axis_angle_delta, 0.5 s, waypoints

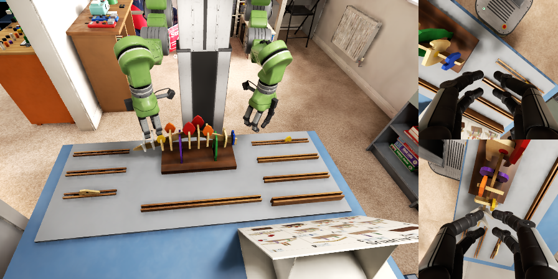R 468 -228 188, 0 0 -100, 95 33 0, 13, tips 18 -15 147, 18 14 146, -18 14 147, -18 -15 147. L 437 140 159, 0 0 -100, -56 83 -1, 17, tips 18 17 146, 18 -16 147, -18 -16 147, -18 16 147. Base. Camera 987 -115 698, -67 10 -74, 11 99 4

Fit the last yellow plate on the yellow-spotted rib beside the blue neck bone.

right position: -0.7 -1.7 0.3; rotation: 0.01 0.00 1.00 33.3; gripper: 1.3; thumb: 0.0 0.0 0.0; index: 0.0 0.0 0.0; middle: 0.0 -0.1 -0.1; ring: 0.0 0.1 -0.1
left position: -1.9 11.7 -4.1; rotation: 0.01 0.01 1.00 33.9; thumb: 0.0 0.0 0.0; index: 0.0 0.0 0.0; middle: 0.0 0.0 0.0; ring: 0.0 0.0 0.0
base: 0.0 0.0 0.0
